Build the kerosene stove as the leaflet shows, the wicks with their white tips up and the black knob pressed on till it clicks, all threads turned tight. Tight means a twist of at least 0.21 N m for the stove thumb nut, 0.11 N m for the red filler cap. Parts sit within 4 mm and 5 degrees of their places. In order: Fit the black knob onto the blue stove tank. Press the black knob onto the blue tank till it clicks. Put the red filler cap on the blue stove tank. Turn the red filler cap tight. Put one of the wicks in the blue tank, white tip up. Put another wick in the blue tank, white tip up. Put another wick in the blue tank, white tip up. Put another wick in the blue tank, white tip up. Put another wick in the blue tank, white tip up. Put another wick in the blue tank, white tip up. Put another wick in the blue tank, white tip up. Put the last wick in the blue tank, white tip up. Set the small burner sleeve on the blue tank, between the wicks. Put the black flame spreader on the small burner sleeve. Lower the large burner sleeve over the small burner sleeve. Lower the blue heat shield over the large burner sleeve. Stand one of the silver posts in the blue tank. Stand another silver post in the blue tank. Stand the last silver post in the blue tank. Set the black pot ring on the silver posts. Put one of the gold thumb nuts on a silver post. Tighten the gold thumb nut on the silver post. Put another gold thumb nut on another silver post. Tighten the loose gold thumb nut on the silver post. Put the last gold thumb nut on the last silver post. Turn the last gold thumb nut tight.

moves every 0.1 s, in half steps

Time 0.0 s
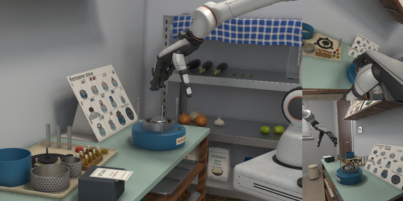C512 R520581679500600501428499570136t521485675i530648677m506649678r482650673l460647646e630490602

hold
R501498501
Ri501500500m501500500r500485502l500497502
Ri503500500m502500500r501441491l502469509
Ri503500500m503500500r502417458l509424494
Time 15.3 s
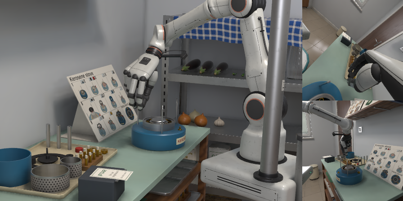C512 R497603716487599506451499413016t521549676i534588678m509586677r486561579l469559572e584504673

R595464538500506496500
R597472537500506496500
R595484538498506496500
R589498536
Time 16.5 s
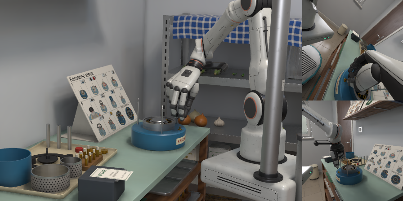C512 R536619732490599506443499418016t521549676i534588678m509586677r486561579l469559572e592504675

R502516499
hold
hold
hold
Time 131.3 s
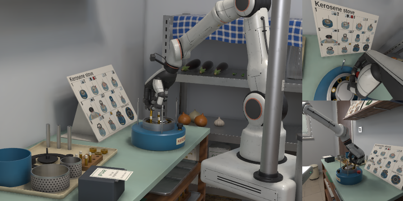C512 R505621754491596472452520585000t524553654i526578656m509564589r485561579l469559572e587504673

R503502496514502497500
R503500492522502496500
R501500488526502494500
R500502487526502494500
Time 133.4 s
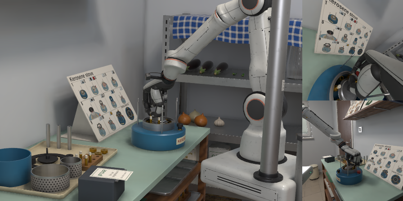C512 R505625751497600505454494588000t525551655i526580657m509564589r485561579l469559572e589503665

Rt500497500i500503500
Rt500495500i499507500m500499505r500498503l501498503
Rt500497500m500499508r501496505l500498505
Rm500499508r500497509l501497508
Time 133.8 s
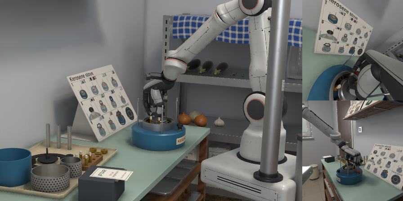C512 R505625752497600505454494588007t525547655i525586657m509563595r486558584l469557576e589503665

Rm499500509r500500506
Rm499499508r500500504l500500504
Rm500499505r500500503l501500502
Rm500500503r500500503l501500502
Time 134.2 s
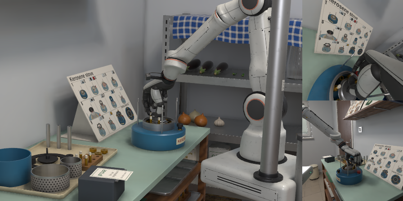C512 R505625752497600505454494588006t525547655i525587657m509561604r486558590l469556582e589503665

Rr500500503l501500502
Rr500500503l500500502
Rm500500501r500499502
Rl500499501
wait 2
R502482499
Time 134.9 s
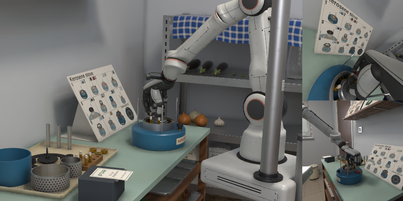C512 R505625751497600505454494588007t525547655i525587657m509562605r486557594l469555584e589503665

R501460497l501500500
R499436494
R495424489
R488426479
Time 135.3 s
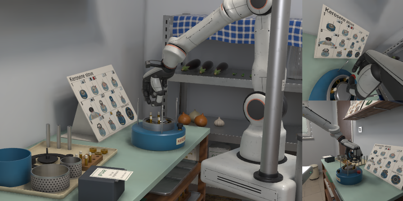C512 R504611750497600506454493589006t525547655i525587657m509562605r486557594l470555584e595502660

R480434465
R471450452
R463466440
R455482427
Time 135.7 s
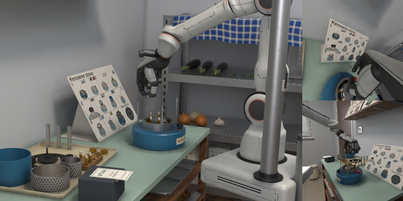C512 R497601739497600506454493589006t525547655i525587657m509562605r486557594l470555584e600501655

R450498418
R447512412
R447524410
R446532413
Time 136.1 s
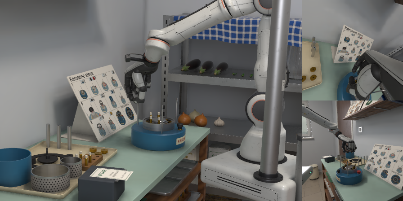C512 R485605719497600507454493589006t525547655i525587657m509562605r486557594l470555584e598501656

R446536413
R449540416
R448544414
R449542416
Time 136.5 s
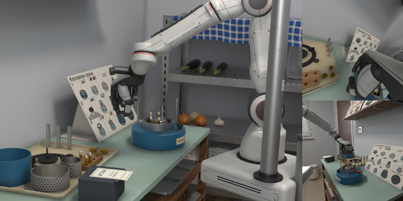C512 R474614700497600507454493589006t525547655i525587657m509562605r486557594l470555584e587502658

R449542416
R448544414
R449542416
R450540418
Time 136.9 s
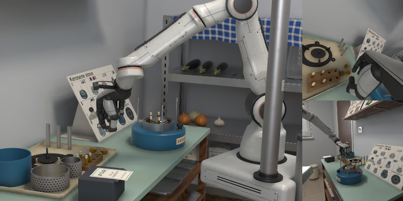C512 R462623681497600506454493589006t525547655i525587657m509562605r486557594l470555584e573505655

R451540419
R455542428
R463540440
R479534461
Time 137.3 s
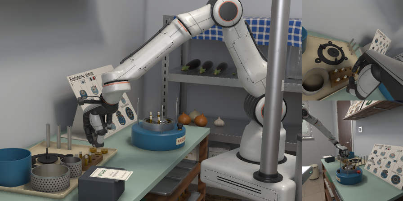C512 R453633666498600506454493589006t525547655i525587657m509562605r486557594l470555584e560511650

R490526480
R497512495
hold
R503498501500500500500
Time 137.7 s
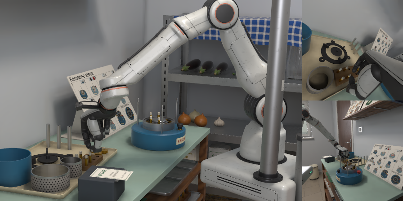C512 R452635665497600506454494589006t525547655i525587657m509562605r486557594l470555584e557513648

hold
hold
R496510506
R494524510
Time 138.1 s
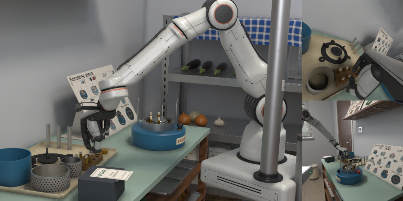C512 R451637665498600506454494589006t525547655i525587657m509562605r486557594l470555584e556513648

R495530507
R499526503
R501514502
hold
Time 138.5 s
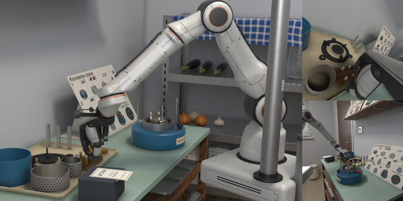C512 R450642666498600506454494589006t525547655i525587657m509562605r486557594l470555584e552515648

hold
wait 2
R503500501t500503500i500497500
R503502501t500505500i501495500
Ri501495500
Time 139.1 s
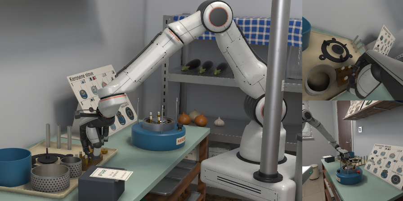C512 R450643666497600506454494589001t525550655i526584657m509562605r486557594l470555584e552516648

Rt500503500i501495500
Rt500503500i500495500
Ri500495500
Rt500499499i500499499
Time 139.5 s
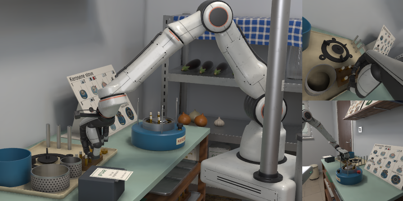C512 R450643666497600506454494589000t525552655i526580658m509562605r486557594l470555584e552516648

Rt500502498i500497497m500500499r500500499l500500499
Rt501505497i501495496m500499495r500500496l501500496
Rt501507497i501494497
R502498499m500500495r500500496l501501496
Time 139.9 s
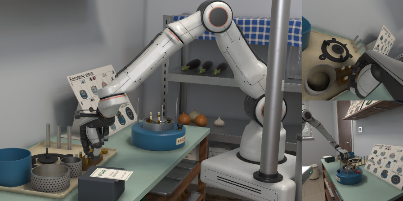C512 R450643666497600506454494589000t525552654i526578656m509561601r486557590l470555581e552516648

Ri501494498m500500495r500500496l501501496
R503494501499500503500r500500496
R503480501t501507498m500500496r500501496l500501497
R506464504t501507497m500500496r500501496l500501497
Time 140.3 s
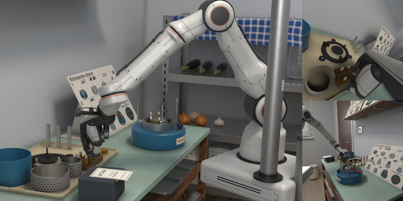C512 R450640666496600505454494589000t525553654i526578656m509561595r486557585l470557576e553515648

R519454515497502499500
R534450532496504500500t501507497i501494497m500501496r499501496l500501497
R553452552494506501500
R569456566492508502500
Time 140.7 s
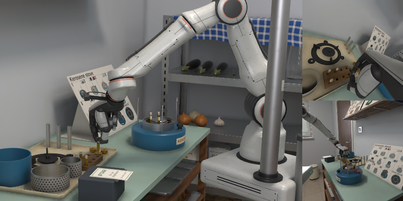C512 R459630675496600502457497590000t525553654i526578656m509562591r486558581l469558573e564509652

R577460574490512503500m500502498r500502499l500501499
R578462575490512503500
R578462575491512500500
R578462575491514500500r499502499
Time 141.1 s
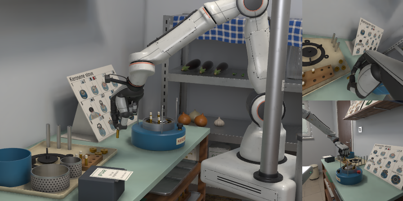C512 R476621691493600494465503594000t525553654i526578656m509564589r486560580l469559572e582503657

R578460575490514503500
R579460577490514503500
R578462575490514503500
R577462574492514502500
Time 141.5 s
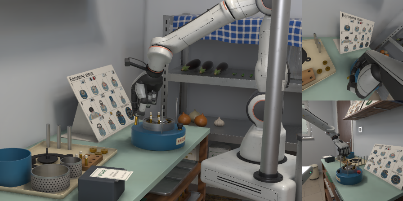C512 R492613707489598487475510596000t525553654i526578656m509564589r485561580l469559572e599501656

R578462575492514502500
R575464574493512504500
R578472575493512504500
R578480575492512502500
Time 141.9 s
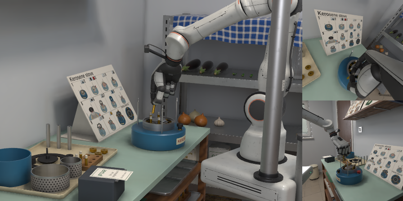C512 R509606724484597481484516597000t525553654i526578656m509564589r485561580l469559572e609502649

R571496572494512501500
R562512563496510502500
R547534546496510502500
R531550531498508501500
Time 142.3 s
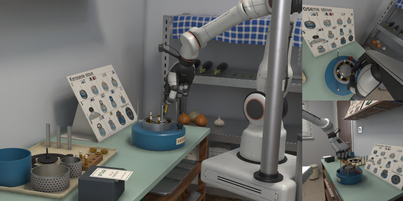C512 R521610736480595477490521597000t525553654i526578656m509564589r485561580l469559572e607502647

R517552516500506500500
R508538507
R501518502
R500506500
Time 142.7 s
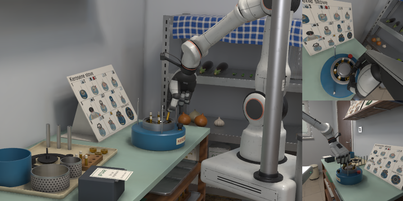C512 R523617737479595478492521597000t525553654i526578656m509564589r485561580l469559572e604502651

hold
hold
hold
R499504498
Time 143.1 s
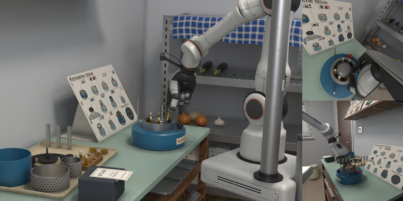C512 R523618737479595478492521598000t525553654i526578656m509564589r485561580l469559572e604502651

R496508497
R498508496
R499508498
R500508500
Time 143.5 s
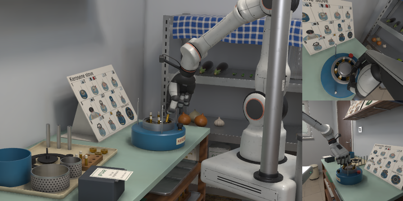C512 R522620737479595478492521597000t525553654i526578656m509564589r485561580l469559572e603502651

R503508501499502498500
R503506501503502496500
R503504501506500495500
R500502496513500491500
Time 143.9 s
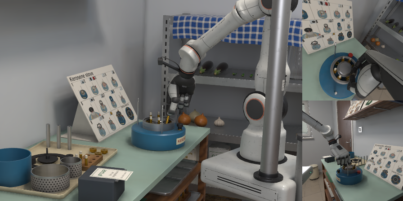C512 R522621737482597481493518598000t525553654i526578656m509564589r485561580l469559572e603502652

R498500492518502487500
R495500489522502485500
R493502490523500484500
R493506490522500482500
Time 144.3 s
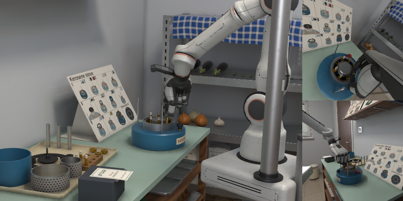C512 R522621736493600498495502600000t525553654i526578656m509564589r485561580l469559572e604502652

R493510490521502483500
R495510494515500490500
R499512498
R503512501
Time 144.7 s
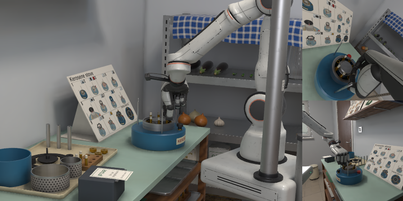C512 R521624735500600507495493600000t525553654i526578656m509564589r485561580l469559572e601501655

R503512501
R503508501
hold
hold
hold
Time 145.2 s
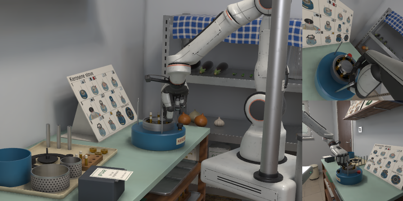C512 R521625735499600506495494600000t525553654i526578656m509564589r485561580l469559572e600501656

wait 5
Rt500505498i500497499
Rt500501500i500499500
Rt500499500i500501500
Rt500498500i500502500
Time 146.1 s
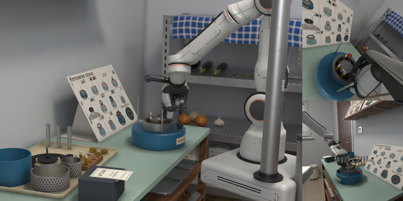C512 R521625735499600506495494600000t525552655i526579657m509564589r485561580l469559572e600501656

Rt500498500i500502500
Rt500498500i500503500
Rt500495500i499506500m500499505r500498503l501498503
Rt500496500m500498510r501496505l500499505
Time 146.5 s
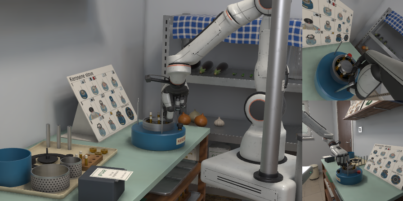C512 R521625735499600506495494600004t525549655i526583657m509564590r485560580l469559573e600501656

Rt500498500m500497511r500498508l501496505
Rm500499509r500499505l501498507
Rm499500506r500500504l500500505
Rr500500503l501500505
